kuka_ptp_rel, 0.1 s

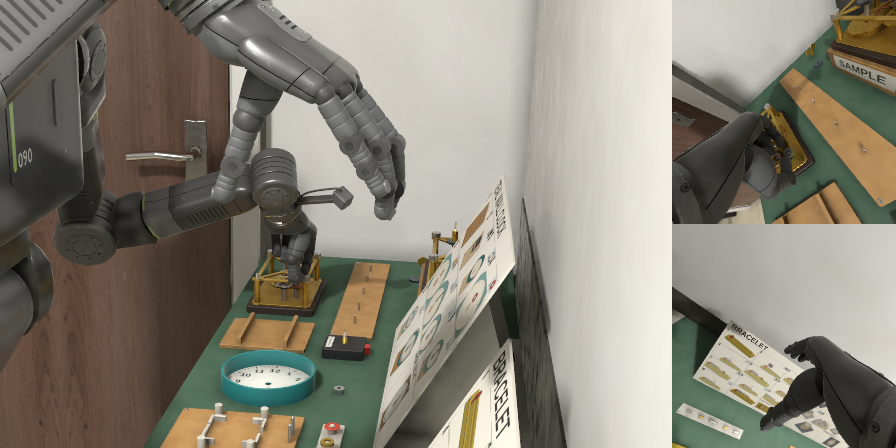R joints 77 69 -37 109 -104 100 -149, 428 -372 434, 0 0 -100, 100 0 0, 96, tips 15 -12 123, 21 106 124, 4 106 125, -13 107 122, -28 104 102. L joints -11 28 15 118 -6 -104 75, 288 487 55, 0 0 -100, -9 -100 0, 8, tips 17 -31 107, 18 -63 108, 7 -44 74, -10 -40 66, -22 -39 60. Torso joints 386. Base. Camera 539 -1077 621, -12 95 -28, 99 13 2

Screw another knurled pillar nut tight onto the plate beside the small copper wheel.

L: PTP_REL {A1 0.23, A2 -0.04, A3 -0.18, A4 -0.16, A5 -0.11, A6 -0.03, A7 0.03}
L: GRIP(7.3)
